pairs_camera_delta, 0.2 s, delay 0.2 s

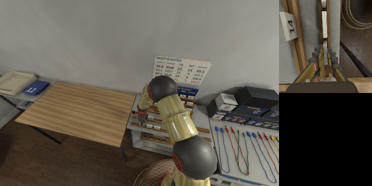R 24 286 1012, 0 67 74, -22 72 -66, 9. Base. Camera 991, 0 -67 -74

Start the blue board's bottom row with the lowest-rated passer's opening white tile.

position x=+0 y=-12 z=-12 grip=-9
